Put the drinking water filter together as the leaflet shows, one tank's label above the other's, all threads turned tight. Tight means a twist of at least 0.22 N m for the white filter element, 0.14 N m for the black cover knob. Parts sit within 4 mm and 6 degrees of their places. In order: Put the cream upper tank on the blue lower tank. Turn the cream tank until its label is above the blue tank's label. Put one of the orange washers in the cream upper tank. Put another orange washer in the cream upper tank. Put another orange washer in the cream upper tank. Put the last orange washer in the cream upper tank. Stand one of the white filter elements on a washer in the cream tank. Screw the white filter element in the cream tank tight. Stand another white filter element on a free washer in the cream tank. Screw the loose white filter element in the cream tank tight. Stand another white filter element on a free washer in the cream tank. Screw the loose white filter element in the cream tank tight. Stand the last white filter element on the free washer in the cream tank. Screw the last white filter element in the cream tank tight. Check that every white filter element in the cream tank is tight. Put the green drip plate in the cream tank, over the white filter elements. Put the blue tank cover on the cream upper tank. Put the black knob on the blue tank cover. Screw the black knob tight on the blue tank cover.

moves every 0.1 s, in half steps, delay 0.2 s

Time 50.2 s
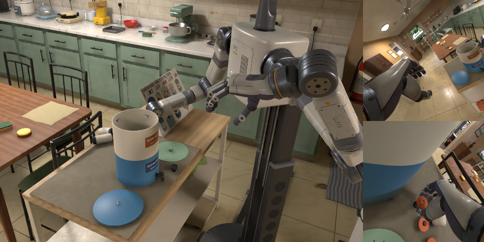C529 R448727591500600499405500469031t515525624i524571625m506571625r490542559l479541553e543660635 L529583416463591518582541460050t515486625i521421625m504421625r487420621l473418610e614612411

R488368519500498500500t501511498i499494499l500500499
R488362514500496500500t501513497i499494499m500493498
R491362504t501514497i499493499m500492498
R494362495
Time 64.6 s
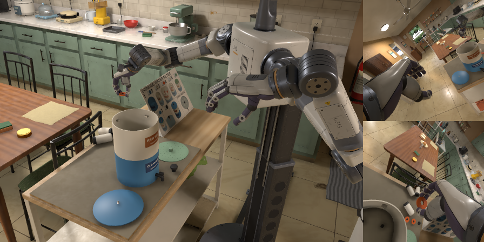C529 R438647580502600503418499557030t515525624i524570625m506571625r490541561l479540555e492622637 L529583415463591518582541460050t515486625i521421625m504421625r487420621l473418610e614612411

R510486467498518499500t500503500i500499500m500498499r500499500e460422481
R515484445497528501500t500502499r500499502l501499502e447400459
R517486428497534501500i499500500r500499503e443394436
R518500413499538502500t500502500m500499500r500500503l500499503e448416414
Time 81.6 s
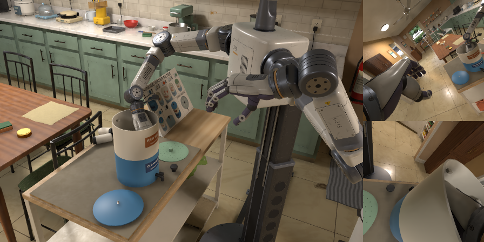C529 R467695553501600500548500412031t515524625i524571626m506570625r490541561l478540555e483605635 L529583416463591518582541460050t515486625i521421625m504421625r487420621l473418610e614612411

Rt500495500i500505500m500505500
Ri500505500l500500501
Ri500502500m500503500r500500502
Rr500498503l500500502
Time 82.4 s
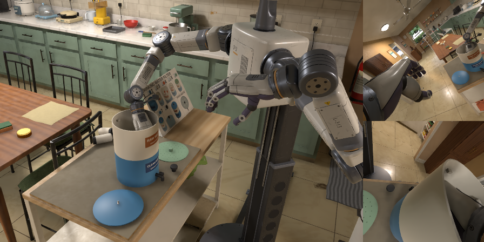C529 R467694553501600500548500412042t515518625i524576626m506575625r490540563l478541556e483604635 L529583416463591518582541460050t515486625i521421625m504421625r487420621l473418610e614612411

R506424497
R504412497500500500500
R501398498e507450522
R500396500e508450520
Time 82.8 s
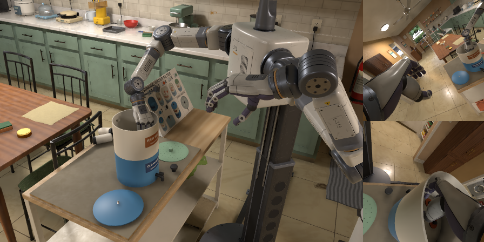C529 R468682553499600501547501412042t515518625i524576626m506575625r490540565l479540559e483597638 L529583416463591518582541460050t515486625i521421625m504421625r487420621l473418610e614612411

R500400500t500497500i500502500m500503500e509454518
R498426504e508468515
R496452512500502500500e510480516
R490470537500506500500e524490533
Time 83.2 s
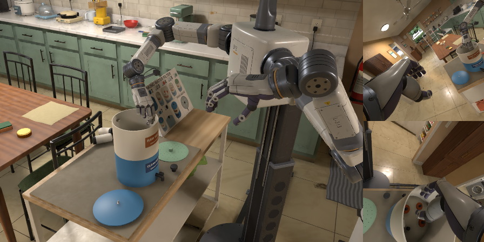C529 R468662553500600500548500412043t515518625i524576626m506576626r490540566l479540560e485588642 L529583416463591518582541460050t515486625i521421625m504421625r487420621l473418610e614611411

R478476563500512500500e536494548
R471484591501516498500e551496563
R465486610500518500500e559496564
R460500621500518500500e559500560
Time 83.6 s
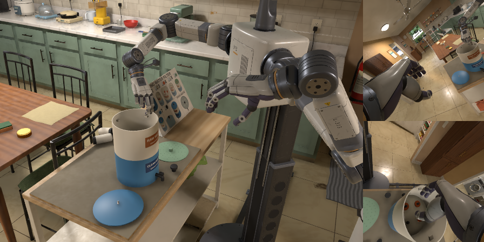C529 R466654559499600500544501410047t515516625i524578626m506578626r490540566l479540560e490585649 L529583415463591518582541460050t515486625i521421625m504421625r487420621l473418610e614612411

R460520617500518500500
R462552607501518498500
R466580591501518498500
R475606570500516500500
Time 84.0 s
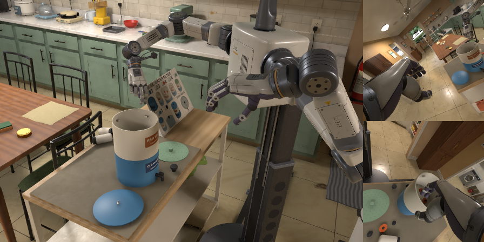C529 R458654583500600500532500405047t515516625i524578626m506578626r490540566l479540560e501585661 L529583416463591518582541460050t515486625i521421625m504421625r487420621l473418610e614612411

R484620553502514501500
R494626537502512501500e485532485
R498628526502512501500e482534482
R502632517499512502500e481546476
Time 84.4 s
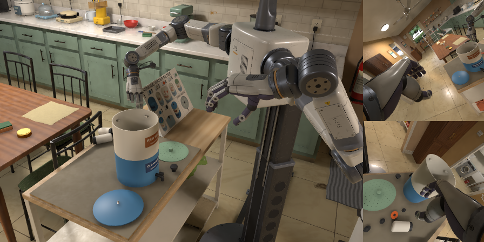C529 R453673598500600500521500402047t515515625i524578626m506578626r490540566l479540560e504591663 L529583416463591518582541460050t515486625i521421625m504421625r487420621l473418610e614612411

R505632512499512502500e483558473
R509626509500512500500e484560469
R511618506502510501500e490566468
R508592502501508503500e500562478
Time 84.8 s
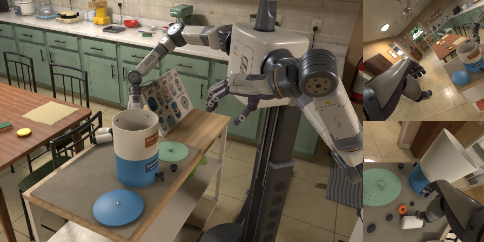C529 R453703602500600500511500401047t515515625i524578626m506578626r490540566l479540560e499604656 L529583415463591518582541460050t515486625i521421625m504421625r487420621l473418610e614612411

R506566501499506502500e508552484
R504534500500504500500
hold
hold
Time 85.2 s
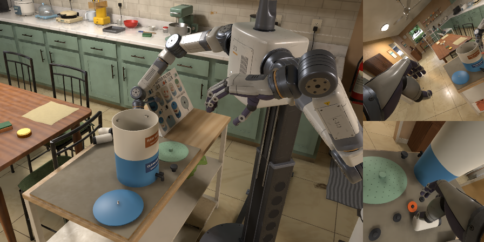C529 R455720603500600500507500400047t515515625i524578626m506578626r490540566l479540560e499613653 L529583416463591518582541460050t515486625i521421625m504421625r487420621l473418610e614612411

hold
hold
R499520502
R498540504499500502500e507540486
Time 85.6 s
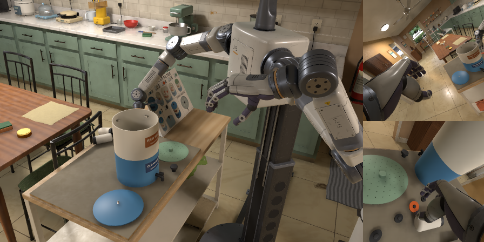C529 R455721603500600500506500400047t515515625i524578626m506578626r490540566l479540560e499614652 L529583416463591518582541460050t515486625i521421625m504421625r487420621l473418610e614612411

R501552503e512552481
R500548504e512548481
R499538502
R502528501
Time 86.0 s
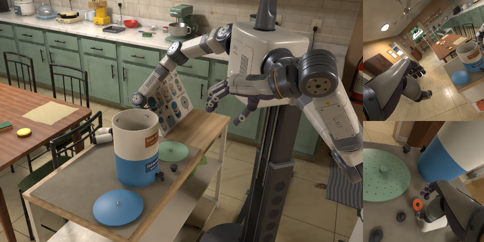C529 R455729603500600500506500400047t515515625i524578626m506578626r490540566l479540560e501621650 L529583416463591518582541460050t515486625i521421625m504421625r487420621l473418610e614612411

R500516500
hold
hold
Rt500506500i500493500m500495500
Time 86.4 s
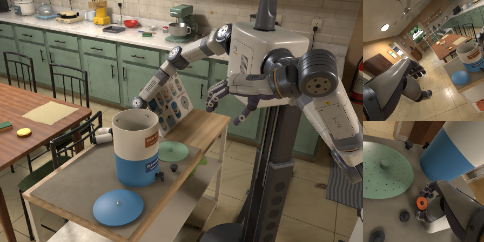C529 R455734604500600500506500400047t515515625i524578626m506578626r490540566l479540560e501626646 L529583416463591518582541460050t515486625i521421625m504421625r487420621l473418610e614612411

hold
Rt500506500i500493500m500495500
Rt500501499i500497499m500499499
Rt500509498i499494499m500495499r500500499l500500499
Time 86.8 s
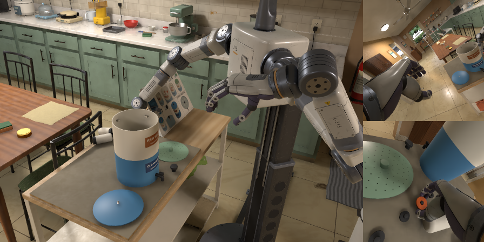C529 R455734604500600500506500400036t515521625i524571626m506574626r490540566l479540560e501626646 L529583416463591518582541460050t515486625i521421625m504421625r487420621l473418610e614612411

Rt501518496i499491498m500491498r500500497l500500497
Rt502524494i498487497m500488497
Rt502518495i499490497m500492497r500500497
Rt501512497i499493498m500495498r500500497l501501498
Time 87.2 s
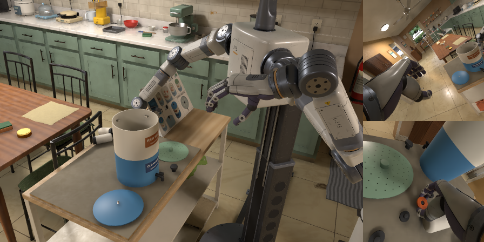C529 R455734604500600500506500400028t515525624i524568625m506570625r490540563l479540557e501626646 L529583416463591518582541460050t515486625i521421625m504421625r487420621l473418610e614612411

Rt500508498i499495499m500497499l501501498
Rt500505499i499496499m500498500r500500497l501501498
Rt500504500i499497500m500499500l500500498
R500500500t500503500r500501498
Rr499501500
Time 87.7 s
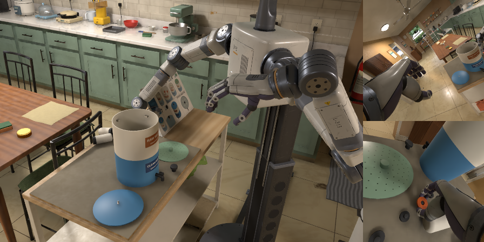C529 R455734604500600500506500400029t515525624i524568625m507570625r490540560l479541555e501626646 L529583416463591518582541460050t515486625i521421625m504421625r487420621l473418610e614612411

R500490500t500502499i500498499m500499500l500500501
R500474500m499500500r500500502l500500502
R497454501500494500500r500500503l500499502
R493444501500482500500t500502500l501499502
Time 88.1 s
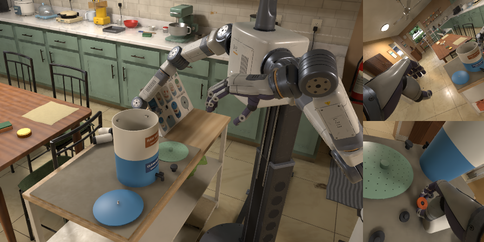C529 R455733604500600500506500400031t515523624i524568626m507570625r490541559l479540554e501626647 L529583416463591518582541460050t515486625i521421625m504421625r487420621l473418610e614612411

R487428502500470500500t501504500i500497500m500499500
R483412502500462500500t501506499m501498499r500500499l500500499e479452510
R480398499501458498500r500501498l500501498
R479394498501456498500i499496499
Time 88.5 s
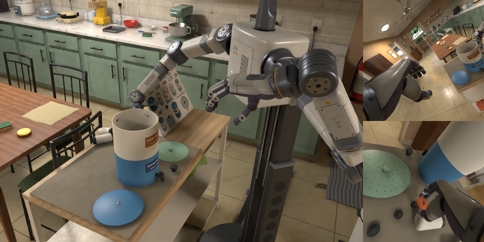C529 R454722604499600500517500401031t515523624i524568625m506571625r490541562l479540556e500619651 L529583416463591518582541460050t515486625i521421625m504421625r487420621l473418610e614612411

R480392494501456498500t500504500i499497499m500498500
R481390493500456500500t500503500m500499500
R482390486498456499500t500503500r500499501l500500501e478456491
R481392484501458498500t501502500i500498500
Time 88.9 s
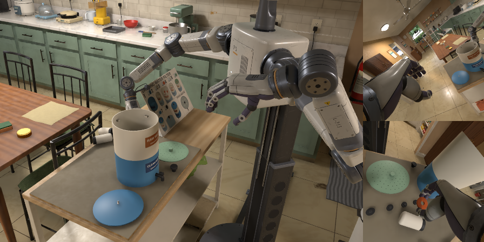C529 R449698603499600500549501413030t515524624i524568625m507570625r490542560l478541554e496607652 L529583416463591518582541460050t515486625i521421625m504421625r487420621l473418610e614612411

R483394476501458498500r500499502l501499502
R487396468501458498500i500499500r500500502
R491398457501458498500r500500502l501499502
R494404447501458498500e463466458
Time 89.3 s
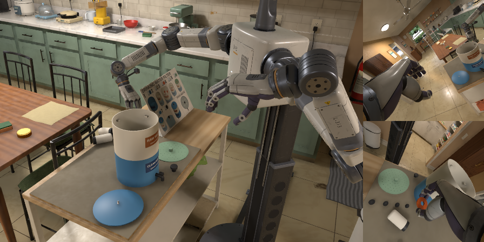C529 R446679600499600500570500429031t515523625i524568626m507570625r490541561l478540556e492601650 L529583416463591518582541460050t515486625i521421625m504421625r487420621l473418610e614612411

R498418434500456500500t500502499m499500500r500500501e461470450
R504436423500452500500r500500501l500500501e459478440
R511458418501448498500e457484430
R514476417501444498500
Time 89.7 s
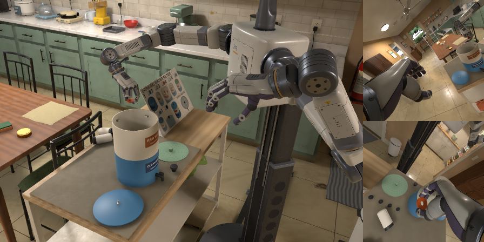C529 R445659590499600500588500453031t516523625i524568626m506570625r490541563l479539557e486594642 L529583416463591518582541460050t515486625i521421625m504421625r487420621l473418610e614611411

R516492422500438500500m501500500
R517502428500434500500
R518510439500434500500t500503500e475500426
R518512448500434500500e481484433
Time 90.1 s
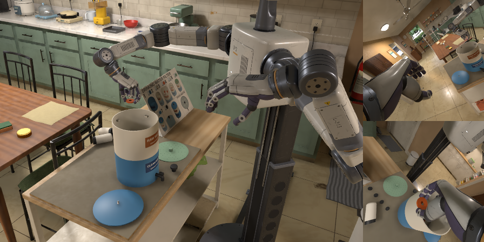C529 R448653572500600500600500498031t515523624i524568626m506571625r490541564l479539558e476593624 L529583415463591518582541460050t515486625i521421625m504421625r487420621l473418610e614612411

R511510461500442500500e485482443
R508508472500456500500t500502500e490488459
R504506484500474500500
R504504493500488500500
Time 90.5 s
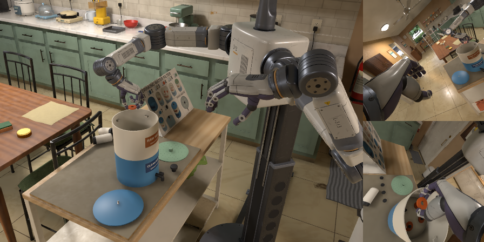C529 R451655562500600500592500540031t515523624i524568626m507571625r490541564l479539558e473590612 L529583415463591518582541460050t515486625i521421625m504421625r487420621l473418610e614612411

hold
hold
hold
R500526500
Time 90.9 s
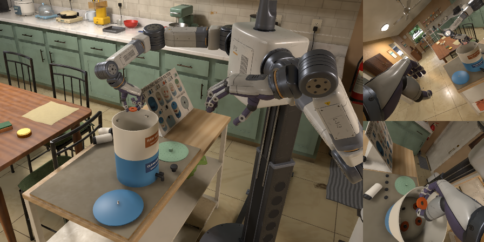C529 R451656560500600500588500548031t515523625i524568626m507571625r490541564l479539558e473590610 L529583416463591518582541460050t515486625i521421625m504421625r487420621l473418610e614612411

R500554500
R500582500
R497594501r500500501
R497594505e503540481
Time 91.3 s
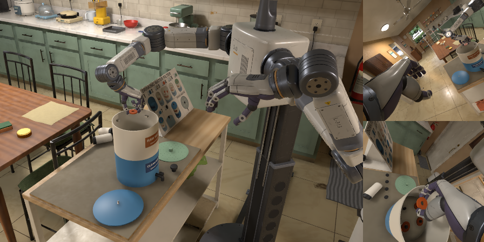C529 R451661560500600500588500547031t515523625i524568626m507571625r490541564l479539558e473593610 L529583416463591518582541460050t515486625i521421625m504421625r487420621l473418610e614612411

R498586508t500501499
R499570506500500500500
R500560504t500501500
R499550502t500502500
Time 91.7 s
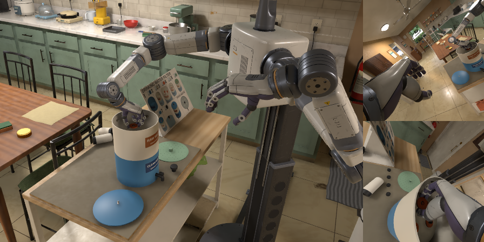C529 R451679561500600500588500547031t515523624i524568626m507571625r490541565l479539558e473602606 L529583416463591518582541460050t515486625i521421625m504421625r487420621l473418610e614612411

R500542500t501506499i499497499m500498499r500500499l500500499
R500526500t501505499r500500497l500500498
Rt500504500m500499500
Rt500503500
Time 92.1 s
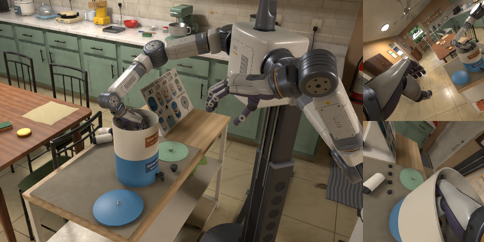C529 R451690562500600500588500547031t515523624i524568626m507571625r490541565l479539558e475608603 L529583416463591518582541460050t515486625i521421625m504421625r487420621l473418610e614612411

hold
Ri500498500
R500502500t500502499
R501506498r500500501l500500501
